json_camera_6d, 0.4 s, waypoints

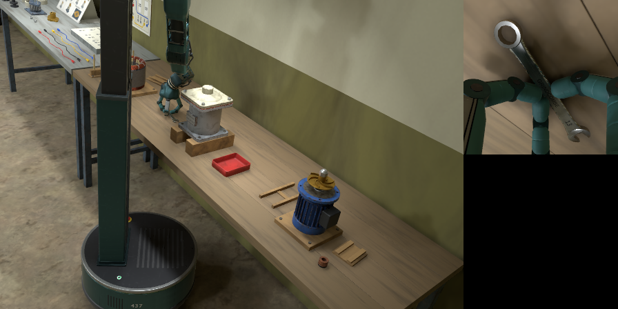R -310 -192 2189, -18 86 48, 84 39 -38, 9, tips 0 -8 137, 18 11 136, -7 4 137. Base. Camera 986, 13 -85 -51
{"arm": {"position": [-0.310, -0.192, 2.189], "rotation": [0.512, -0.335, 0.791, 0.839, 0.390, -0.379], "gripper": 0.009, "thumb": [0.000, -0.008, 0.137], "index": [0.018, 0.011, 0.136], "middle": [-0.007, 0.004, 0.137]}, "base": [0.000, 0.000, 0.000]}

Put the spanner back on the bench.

{"arm": {"position": [-0.309, -0.192, 2.188], "rotation": [0.514, -0.339, 0.788, 0.839, 0.391, -0.379], "gripper": 0.000, "thumb": [0.000, -0.004, 0.133], "index": [0.014, 0.008, 0.134], "middle": [-0.001, 0.001, 0.133]}, "base": [0.000, 0.000, 0.000]}
